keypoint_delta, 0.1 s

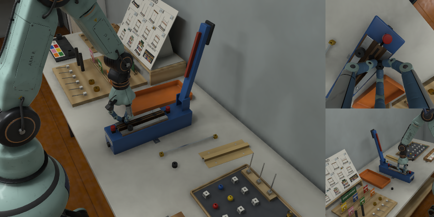R -146 763 906, 0 100 0, -60 0 80, 14, tips 0 -15 146, 13 7 145, -13 8 146. Base. Camera 863, 0 62 78, 100 0 0

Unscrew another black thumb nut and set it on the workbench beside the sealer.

R500499500498501519502501481t500512494i487492493m516492491 B500500500
